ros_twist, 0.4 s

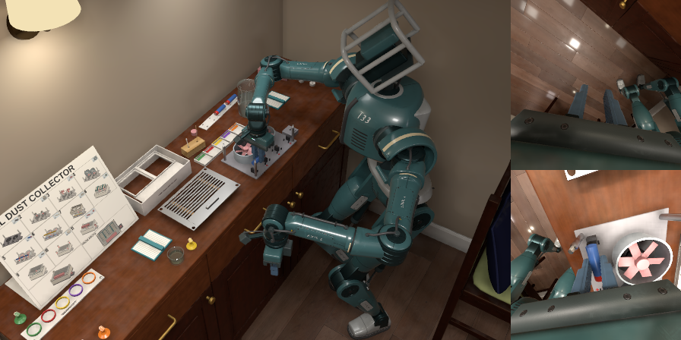R 408 -158 56, 0 0 -100, 63 -78 0, 17. L 481 355 107, 0 0 -100, -45 -89 0, 29. Base. Camera 705 1220 1359, -14 -70 -70, -97 23 -4

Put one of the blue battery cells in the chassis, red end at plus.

right_twist: {linear: {x: 0.001, y: 0.001, z: -0.014}, angular: {x: 0.00, y: 0.00, z: 0.00}}
right_gripper: {position: 0.000}
left_twist: {linear: {x: 0.000, y: 0.000, z: 0.000}, angular: {x: 0.00, y: 0.00, z: 0.00}}
left_gripper: {position: 0.029}
cmd_vel: {linear: {x: 0.000, y: 0.000}, angular: {z: 0.000}}
